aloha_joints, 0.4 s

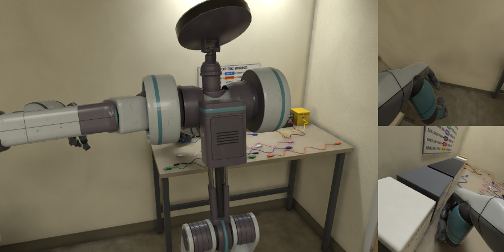R joints 64 5 -58 56 7 -97 125, 862 -62 0, 26 4 -96, 15 -99 0, 0, tips 24 45 134, 27 71 136, 9 54 93. L joints 90 109 -95 136 46 -55 87, 430 516 218, 16 -20 -97, -78 -63 0, 11, tips 24 -36 134, 26 -81 135, 8 -54 93. Torso joints 555. Base. Camera -950 306 817, 91 -21 -36, -23 -97 -2
[1.568, 1.899, -1.658, 2.382, 0.798, -0.959, 1.526, 0.09, 0.024, -0.036, 0.134, 0.026, -0.081, 0.135, 0.008, -0.054, 0.093, 1.115, 0.091, -1.016, 0.970, 0.120, -1.695, 2.178, 0.00, 0.024, 0.045, 0.134, 0.027, 0.071, 0.136, 0.009, 0.054, 0.093, 0.555, 0.000, 0.000, 0.000]

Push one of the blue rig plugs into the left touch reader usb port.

[1.568, 1.899, -1.658, 2.381, 0.798, -0.958, 1.526, 0.09, 0.024, -0.035, 0.134, 0.026, -0.081, 0.135, 0.008, -0.054, 0.093, 1.086, 0.117, -1.015, 1.050, 0.114, -1.742, 2.184, 0.00, 0.024, 0.045, 0.134, 0.027, 0.071, 0.136, 0.009, 0.054, 0.093, 0.555, 0.000, 0.000, 0.000]
